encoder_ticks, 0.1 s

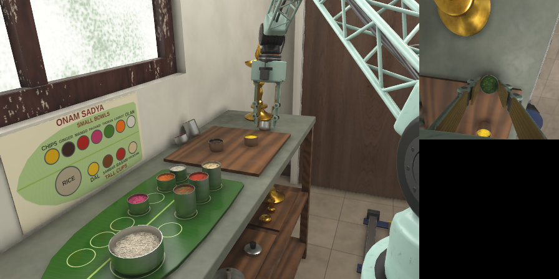R joints 59 58 63 6 67 29, 554 -799 44, 1 16 -99, -100 0 -1, 50. Torso joints 27. Base. Camera 147 457 456, 44 -83 -34, -89 -45 -5
2716,2706,2768,2117,2807,2373,50,27,0,0,2048

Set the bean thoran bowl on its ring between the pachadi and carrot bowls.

2716,2705,2768,2117,2809,2373,43,27,0,0,2048
